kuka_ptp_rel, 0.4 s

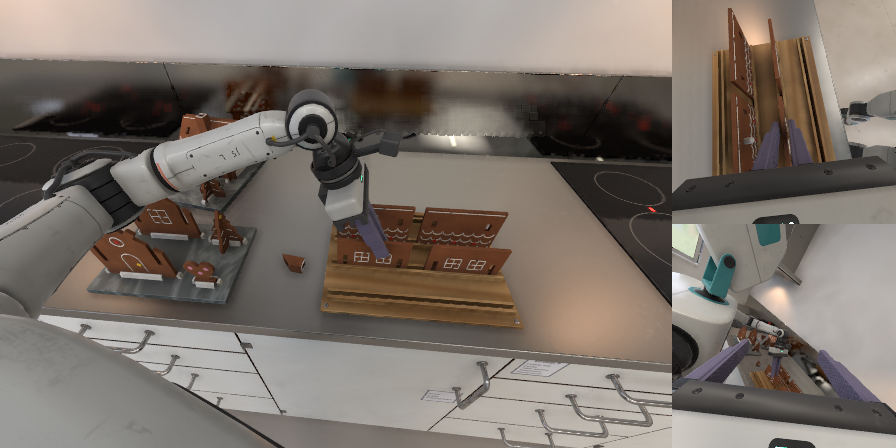R joints 19 50 61 133 -40 88 -21, 234 -238 413, 36 93 -7, 88 -32 35, 128. L joints 66 44 -61 107 -97 81 -12, 482 104 69, 15 -41 -90, -94 -34 0, 17. Torso joints 391. Base. Head 25 44. Camera 144 35 455, 64 31 -70, 43 -90 0

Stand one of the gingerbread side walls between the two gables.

L: PTP_REL {A1 -0.11, A2 -0.22, A3 -0.14, A4 -0.19, A5 -0.21, A6 -0.15, A7 0.00}
